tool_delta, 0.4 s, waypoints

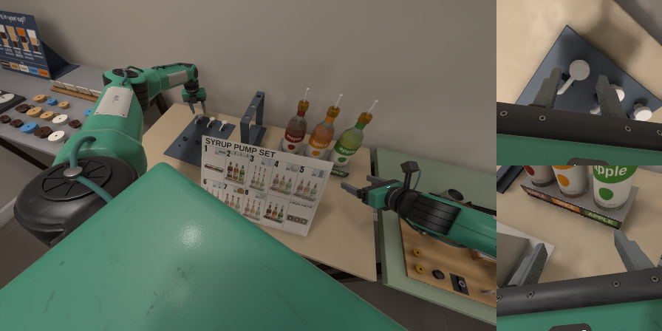R 364 515 297, -22 63 75, 96 0 28, 90. L -268 614 800, 1 100 0, 100 -1 9, 48. Base. Head 35 54. Camera 686, 0 82 58, 100 0 0

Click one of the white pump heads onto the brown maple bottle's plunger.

R500500500500500500500 L500500533500500500500 B500500500
